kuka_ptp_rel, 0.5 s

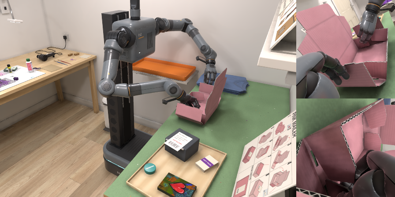R joints 9 42 -33 115 33 -46 -63, 572 -158 48, 73 -16 -67, 3 98 -20, 0, tips 17 37 123, 24 53 125, 6 50 123, -14 43 56. L joints 39 82 -58 116 117 -26 -38, 510 179 100, 2 -32 -95, -55 79 -27, 60, tips 17 -8 123, 27 -85 125, 6 -85 125, -13 -40 67. Torso joints 676. Base. Camera 904 -1203 741, -47 74 -49, 85 53 1

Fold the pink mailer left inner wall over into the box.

R: PTP_REL {A1 0.04, A2 0.02, A3 0.02, A4 0.11, A5 -0.01, A6 -0.13, A7 0.08}
R: SET_index({index_x 0.0, index_y -1.2, index_z -0.6})
L: PTP_REL {A1 6.11, A2 3.30, A3 -14.86, A4 8.99, A5 -37.75, A6 14.10, A7 40.29}
L: GRIP(60.6)
SET_torso({t1 -0.8})
